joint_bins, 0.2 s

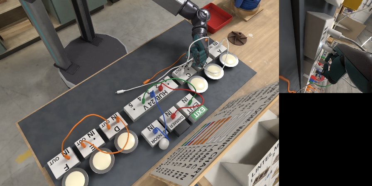R joints -2 72 253 -80 -68 25, 792 -184 71, -30 -90 -33, 95 -31 -1, 0, tips 14 37 105, 19 57 103, 7 32 69, -7 29 63, -17 31 56. Torso joints 685. Base. Camera 847 -764 769, -22 43 -87, 88 48 1

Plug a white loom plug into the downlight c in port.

129 126 129 121 128 135 0 128 128 128 128 128 128 128 128 128 128 128 128 128 128 128 128 128 128 128
